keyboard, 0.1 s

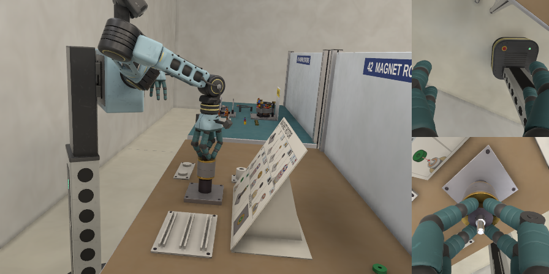R 19 321 1112, -1 100 0, -69 0 -72, 4, tips 19 -10 130, 19 11 130, -19 11 131, -19 -10 131. L -238 238 1873, 0 100 0, 41 0 -91, 112, tips 19 66 131, 19 -66 131, -19 -66 131, -19 66 131. Base. Camera 1314, 1 23 97, 100 -5 0

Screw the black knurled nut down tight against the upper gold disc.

R> q1 x4 thumb 0 -4 1 index 0 5 2 middle 0 7 3 ring 0 -6 3
